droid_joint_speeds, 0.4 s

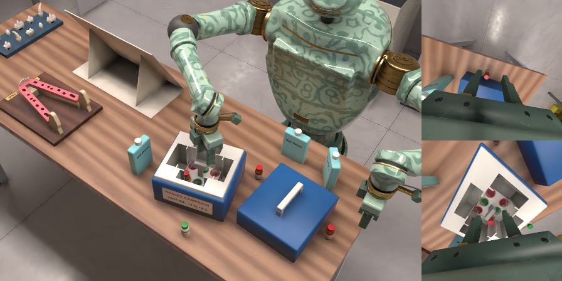R joints 120 20 -106 80 -106 101 -129, 582 -104 159, 2 -2 -100, 43 90 -2, 44. L joints 112 64 -86 99 139 -124 -6, 514 365 183, 0 -1 -100, 100 8 -1, 44. Torso joints 218. Base. Camera 1271 422 1215, -53 -39 -75, -59 80 0

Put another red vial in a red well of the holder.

[-0.09, -0.31, 0.24, 0.55, -0.24, 0.15, 1.85, 0.60, -0.01, 0.00, 0.00, 0.00, -0.01, 0.00, 0.00, 0.60, 0.002, 0.000, 0.000, 0.000]
